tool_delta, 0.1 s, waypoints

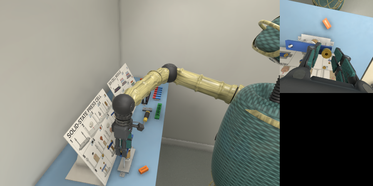R -53 595 580, -1 100 -1, -32 -1 -95, 44. Base. Camera 737, 2 47 88, 100 -3 0

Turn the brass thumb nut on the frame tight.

R500500500500500427500 B500500500
